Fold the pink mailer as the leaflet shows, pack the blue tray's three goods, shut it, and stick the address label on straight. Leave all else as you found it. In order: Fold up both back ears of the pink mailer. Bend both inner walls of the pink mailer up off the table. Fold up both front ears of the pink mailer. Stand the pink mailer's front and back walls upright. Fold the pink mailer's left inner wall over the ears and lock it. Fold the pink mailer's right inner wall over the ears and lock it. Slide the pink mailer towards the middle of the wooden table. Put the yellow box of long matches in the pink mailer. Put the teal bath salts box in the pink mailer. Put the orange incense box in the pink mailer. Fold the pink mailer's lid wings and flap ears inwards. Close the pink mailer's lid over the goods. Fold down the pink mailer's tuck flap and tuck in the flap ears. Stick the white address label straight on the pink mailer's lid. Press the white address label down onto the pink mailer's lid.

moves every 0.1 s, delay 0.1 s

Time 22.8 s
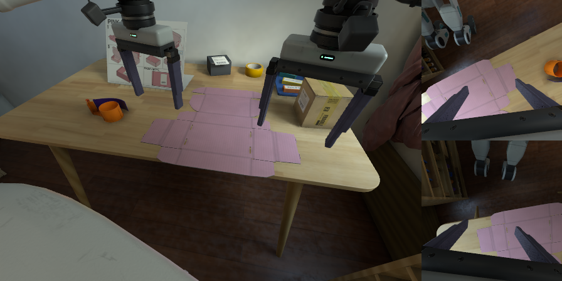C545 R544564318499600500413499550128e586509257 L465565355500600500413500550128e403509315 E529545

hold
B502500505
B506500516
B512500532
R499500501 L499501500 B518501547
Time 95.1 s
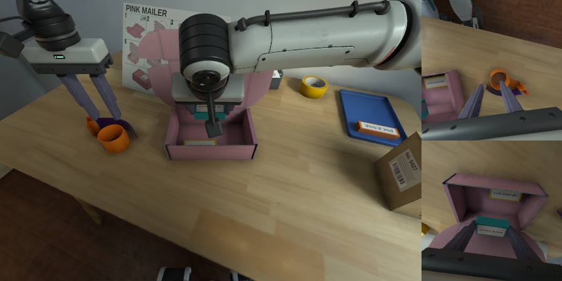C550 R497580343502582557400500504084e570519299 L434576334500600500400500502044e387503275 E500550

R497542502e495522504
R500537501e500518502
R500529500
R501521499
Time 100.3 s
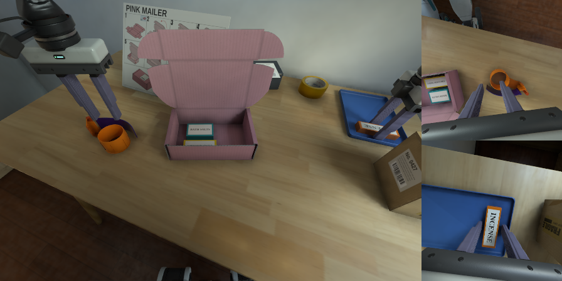C550 R636605344500600500464500407053e621534270 L434576334500600500400500502044e387503275 E500550

hold
R500500500500500500496
hold
R500500500500500500497
hold
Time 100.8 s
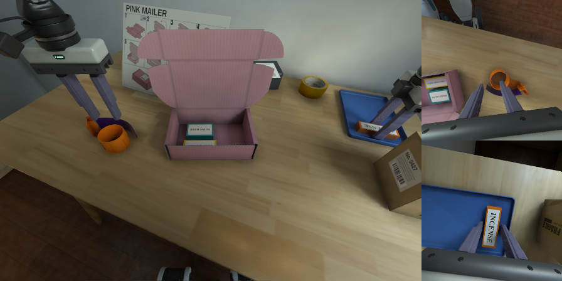C550 R636605344500600500464500407049e621534270 L434576334500600500400500502044e387503275 E500550

R500500500500500500497
hold
R500500500500500500497
hold
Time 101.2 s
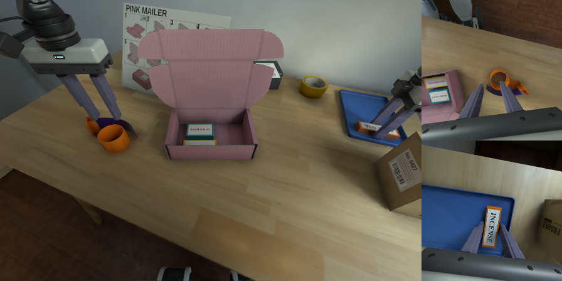C550 R636605344500600500464500407043e621534270 L434576334500600500400500502044e387503275 E500550

R500500500500500500497
hold
R500500500500500500497
hold
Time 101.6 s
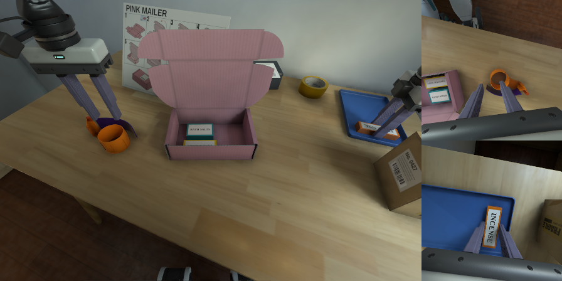C550 R636605344500600500464500407037e621534270 L434576334500600500400500502044e387503275 E500550

hold
R500498500500500500497
R500488500
R500475500
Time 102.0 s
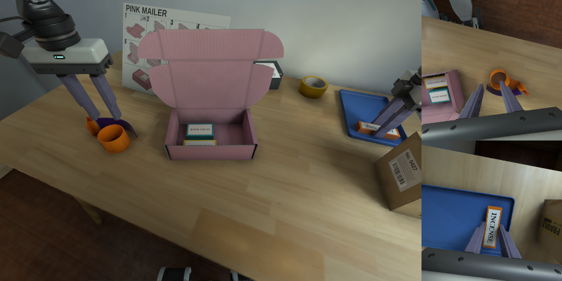C550 R636604344500600500464500407035e621534270 L434576334500600500400500502044e387503275 E500550

R500463500
R500457500
R500462500
R500472500
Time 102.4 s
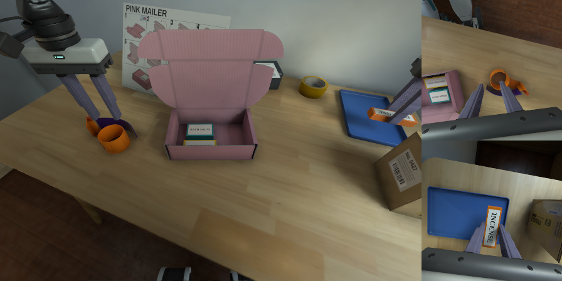C550 R636588344500600500464500407035e621529270 L434576334500600500400500502044e387503276 E500550

R500485500
hold
hold
hold
hold
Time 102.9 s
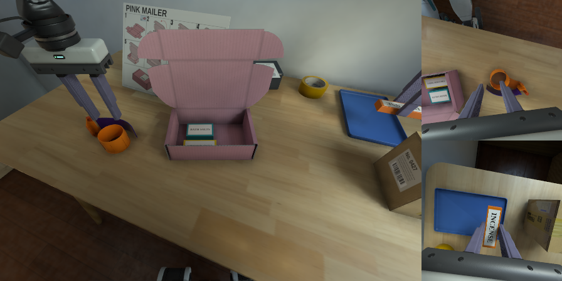C550 R636582344500600500464500407035e620526271 L434576334500600500400500502044e387503275 E500550

R483499497500505500500e505498492
R464499493500511500500e509497487
R450498489500516500500e509498487
R442498488500519500500e506499491
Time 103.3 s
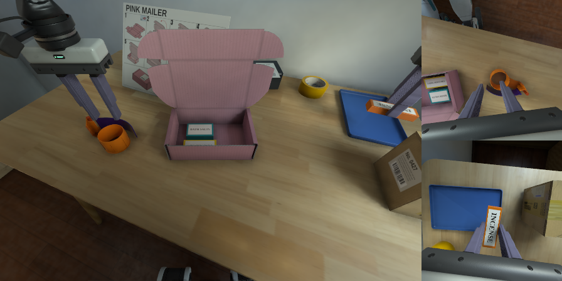C550 R622581341500600500451500413035e623525267 L434576334500600500400500502044e387503275 E500550

R438499488500520500500e502497496
R437499488500520501500
R437498487499520501500
R437498488499520501500
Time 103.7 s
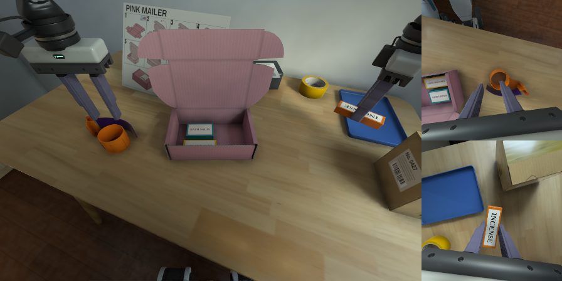C550 R598581337501600501430501429035e623524266 L434576334500600500400500502044e387503276 E500550

R436498489500520501500
R436499491500520501500e483493519
R436499494500519501500e477490523
R436499498500518501500e472491526
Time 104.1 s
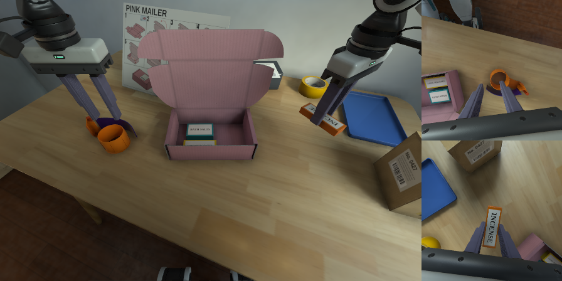C550 R570581333501600500412501453035e617523273 L434576334500600500400500502044e387503276 E500550

R437500501500517501500e467494528
R437500503500517501500e462494528
R437500504500517501500e458493526
R437500505500517501500e454493524
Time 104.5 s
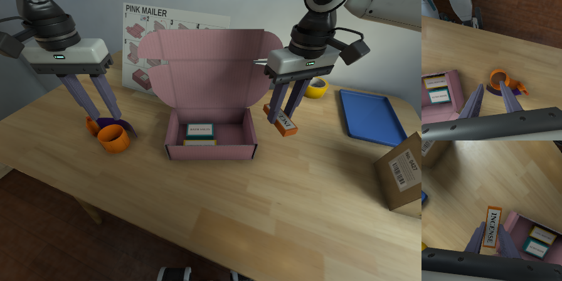C550 R542580335501600500403501477035e602519286 L434576334500600500400500502044e387503275 E500550

R439504505500517501500e453497521
R446511504500515501500e457502517
R465527503501509501500e474510511
R486540502
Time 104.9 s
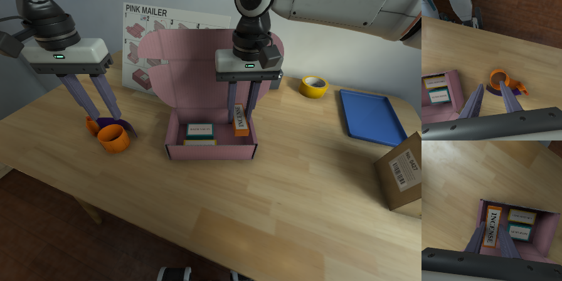C550 R517586337501600500400501501035e580519297 L435576334500600500400500502044e387503276 E500550

R498542501
R500535500
R500526500
R501519500
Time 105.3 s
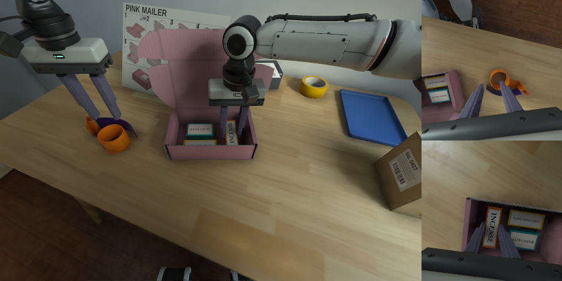C550 R516601337500600500400500502035e580525298 L434576334500600500400500502044e387503275 E500550

R501510500500500500500
R500503500500500500508
hold
hold
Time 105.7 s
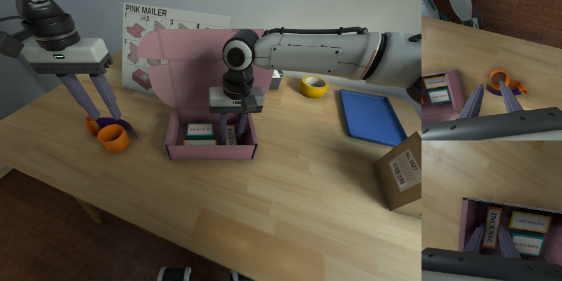C550 R516605337500600500400500502035e580528299 L434576334500600500400500502044e387503275 E500550

hold
R500497500
R500485500
R500470500e501482497
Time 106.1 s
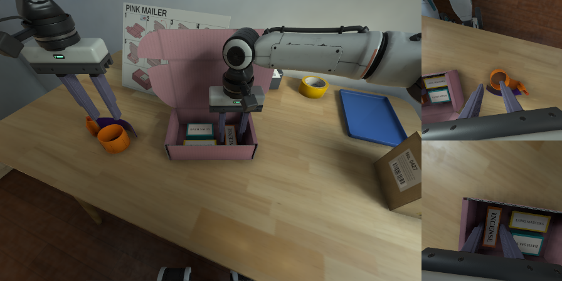C550 R516603337500600500400500502043e580528299 L434576334500600500400500502044e387503275 E500550

R501456499
R505449500500499500500 L500499501500503500500
R522454500500490501500 L501495507501514499500
R540463500500479503500 L503490514503527497500
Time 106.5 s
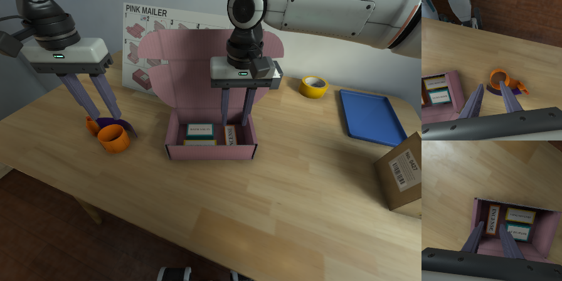C550 R520582337499600501400499495043e584518295 L435575335501600501401501511044e387503276 E500550

R551471499500473504500e544494480 L505487517503533496500
R555475500501472503500e542496478 L504488517503534497500
R552478503501472503500e534499480 L504488517503535497500
R546480508501471503500 L505488517503535496500
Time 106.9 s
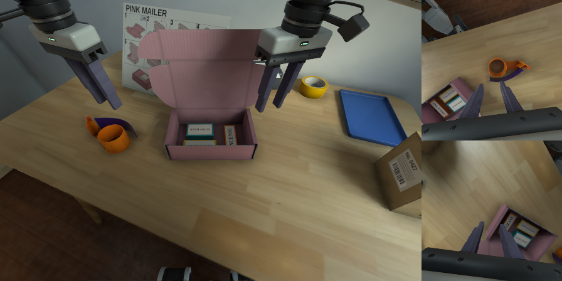C550 R540571337494600501409495460043e598516288 L436570341506600503416504553044e388505278 E500550

R536483513502467503500 L505488517503534496500e507502507
R527487517504464503500 L505489516504534497500e509501509
R520490520505462503500 L506490515504535497500e510503510
R515492522505462503500 L508492514503534497500e513504513
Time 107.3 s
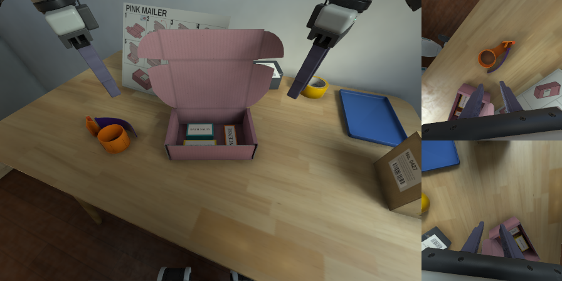C550 R556563344486599501446493416043e605518283 L439564349514599501460504592044e393507283 E500550

R507493524505465503500 L511492517503528497500e517503515
R499495524505469502500 L515493518503522498500e521501516
R489497522504475500500 L518496517503517500500
R483499519503483500500 L518499515503513500500
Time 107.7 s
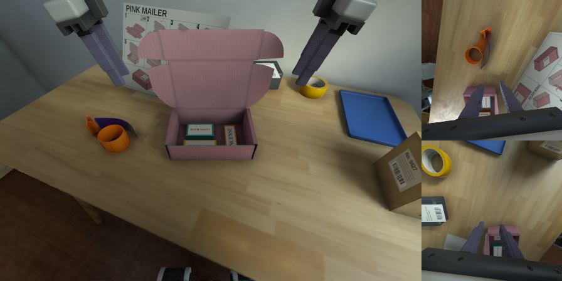C550 R557561353482598500487497401043e601518287 L445562356518598499493502600044e399508288 E500550

R487500512502491500500 L511500510502507500500
R495500504 L504500503
L501499500
hold
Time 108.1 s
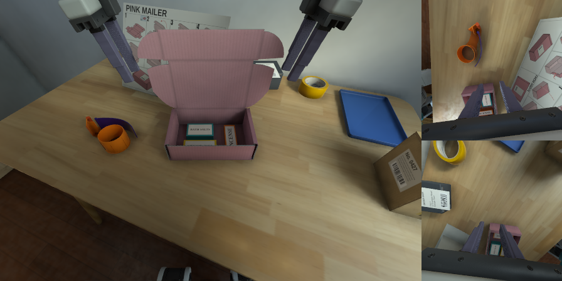C550 R553561357483598500499499400043e593517291 L449562359517598500502500600044e406508292 E500550

R498500501 L501500500
R489500501 L511500500
R479500501500500500469 L521499501500500500468
R475500500 L525500501
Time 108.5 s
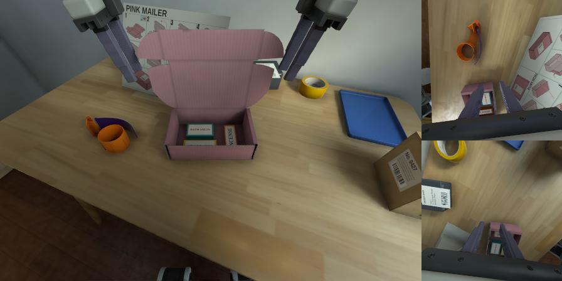C550 R549561357482598500498500400043e592517292 L452562359517598500502500600044e406508292 E500550

R475500500 L524501501
R478500500 L521500501
R483500500500501500500 L517500500500499500500e511496502
R490500500499508500500 L509500500499492500500
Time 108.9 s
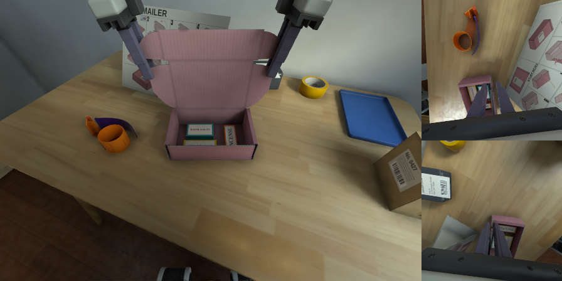C550 R539561357483599500498500400012e586517294 L462562359517599500501500600014e413508295 E500550

R497499500498515500500e499496499 L503500500497484500500
R500500499496523500500 L500499499496477499500
R500500497495528501500 L500500497495472499500
R499500494495527501500 L500500494495473500500
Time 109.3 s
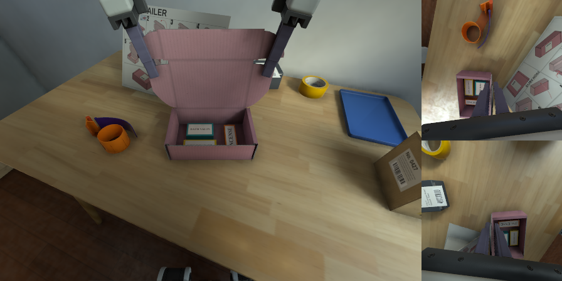C550 R538561357483599500471495404012e585516294 L464561359518598500474505597012e414506295 E500550

R499500492496524500500 L501500492496476500500e494493495
R498500490496524500500 L503499490496476500497e495491494
R496499489496525500500 L505499489495475500509e496493495
R494499489495526500500 L507499489495474500500e497494496
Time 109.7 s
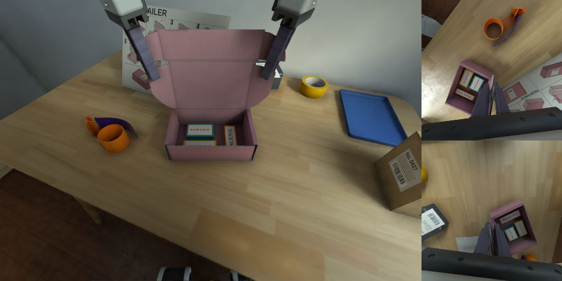C550 R537561354483599501438490423013e588516293 L464561355517599500440510579013e412504293 E500550

R492500490495527500500 L507500490495473499500e498493496
R491500492495526501500 L508500492495474499500
R494500496497516501500 L506500495496484499500
R497500499
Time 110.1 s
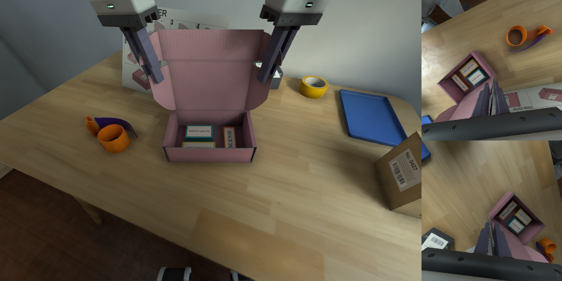C550 R535561350483599500414486452013e590515292 L467561351517599500415514551012e411501291 E500550

hold
R500500500500500500500 L500500500500500500500
hold
hold
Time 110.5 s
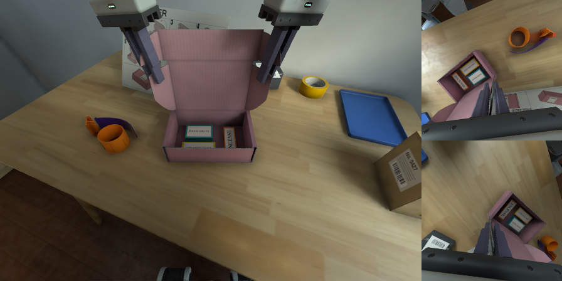C550 R534561349484599501413486453013e590515292 L467561351517599500414514549012e411501291 E500550

hold
hold
R497501500498507501500 L503500498498493499500
R494502499497515501500 L507500497497486499500
R491502497496522501500 L510500496496478499500
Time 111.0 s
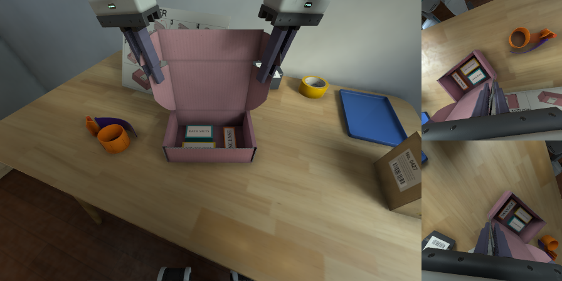C550 R534561349483599500411485456013e590515292 L467561351517599500412515546013e411501291 E500550

R489502496495529501500 L511500495495472499500
R488502496494532501500 L511501496494469499500e507491498
R488502497494532501500 L511501497494468499500
R488503499494532501500e495495500 L512501499494468499500
